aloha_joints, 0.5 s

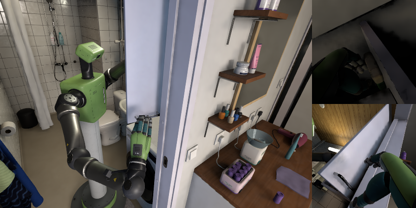R joints 58 45 -16 48 -15 104 111, 538 -382 1279, -4 99 -12, -11 11 99, 96, tips 15 -12 123, 21 104 125, 4 106 125, -12 107 121, -28 104 102. L joints 129 -3 -96 35 61 -67 -26, 744 71 1540, 61 73 -30, -77 64 0, 23, tips 15 -28 124, 21 -66 126, 4 -66 125, -12 -67 122, -28 -68 109. Camera 695 -925 1695, -17 87 -46, 97 22 6
[2.245, -0.054, -1.679, 0.609, 1.057, -1.161, -0.461, 0.24, 0.015, -0.028, 0.124, 0.021, -0.066, 0.126, 0.004, -0.066, 0.125, -0.012, -0.067, 0.122, -0.028, -0.068, 0.109, 1.021, 0.778, -0.286, 0.833, -0.258, 1.807, 1.933, 1.00, 0.015, -0.012, 0.123, 0.021, 0.104, 0.125, 0.004, 0.106, 0.125, -0.012, 0.107, 0.121, -0.028, 0.104, 0.102]

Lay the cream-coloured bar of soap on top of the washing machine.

[2.264, -0.023, -1.674, 0.724, 1.053, -1.226, -0.402, 0.22, 0.015, -0.028, 0.124, 0.023, -0.063, 0.125, 0.004, -0.065, 0.125, -0.012, -0.067, 0.122, -0.028, -0.068, 0.109, 1.022, 0.778, -0.287, 0.831, -0.259, 1.809, 1.933, 1.00, 0.015, -0.013, 0.122, 0.021, 0.106, 0.124, 0.004, 0.106, 0.125, -0.012, 0.107, 0.121, -0.029, 0.105, 0.102]
